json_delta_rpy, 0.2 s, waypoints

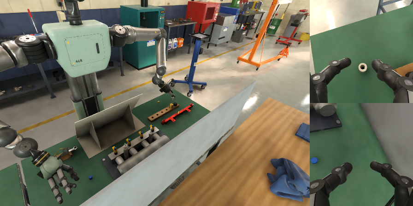R 578 -313 142, 64 39 -66, 77 -37 52, 30, tips 0 -25 144, 23 102 129, 0 23 146, -23 101 131. L 293 599 63, 22 66 -72, 92 -39 -8, 35, tips 0 27 145, 23 -100 132, 0 -26 147, -23 -102 129. Base. Camera 1022 -284 833, -58 54 -61, 65 76 5

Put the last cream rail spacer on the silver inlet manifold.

{"right": {"position": {"x": 0.0, "y": -0.2, "z": -0.2}, "thumb": {"thumb_x": 0.0, "thumb_y": -0.8, "thumb_z": -0.1}, "index": {"index_x": 0.0, "index_y": 0.0, "index_z": -0.2}, "middle": {"middle_x": 0.0, "middle_y": 0.1, "middle_z": -0.1}, "ring": {"ring_x": 0.0, "ring_y": 2.7, "ring_z": -2.6}}, "left": {"position": {"x": -0.1, "y": -0.7, "z": -3.2}, "rotation": {"roll": -0.1, "pitch": -0.1, "yaw": 0.2}, "thumb": {"thumb_x": 0.0, "thumb_y": 0.1, "thumb_z": -0.1}, "index": {"index_x": 0.0, "index_y": -3.4, "index_z": -3.3}, "middle": {"middle_x": 0.0, "middle_y": -0.1, "middle_z": -0.1}, "ring": {"ring_x": 0.0, "ring_y": -0.1, "ring_z": 0.2}}}
